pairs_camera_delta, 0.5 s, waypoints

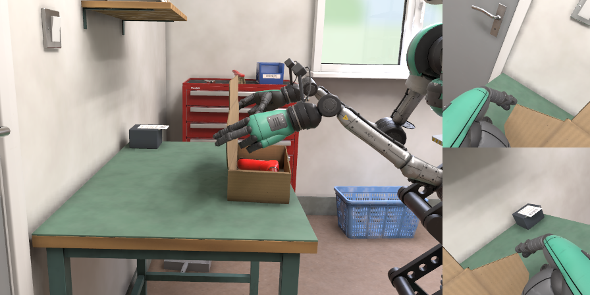R 78 -116 1372, -71 59 -38, -59 -21 78, 96, tips 15 -12 123, 24 105 125, 7 106 125, -10 40 66, -22 39 59. L 38 -27 1002, -58 33 74, 75 -13 65, 96, tips 15 12 123, 23 -106 124, 6 -106 125, -10 -40 66, -21 -39 60. Base. Camera 1152, 2 -97 -22

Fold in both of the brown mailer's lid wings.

R: position x=-1 y=+1 z=+0 thumb thumb_x=+0 thumb_y=+0 thumb_z=+0 index index_x=+0 index_y=+1 index_z=+0 middle middle_x=+0 middle_y=+0 middle_z=+0 ring ring_x=+0 ring_y=+0 ring_z=+0 little little_x=+0 little_y=+0 little_z=+0 | L: position x=-2 y=+2 z=+1 thumb thumb_x=+0 thumb_y=+0 thumb_z=+0 index index_x=+0 index_y=+0 index_z=+0 middle middle_x=+0 middle_y=+0 middle_z=+0 ring ring_x=+0 ring_y=+0 ring_z=+0 little little_x=+0 little_y=+0 little_z=+0 | base forward=+0 left=+0 turn_left=+0.0
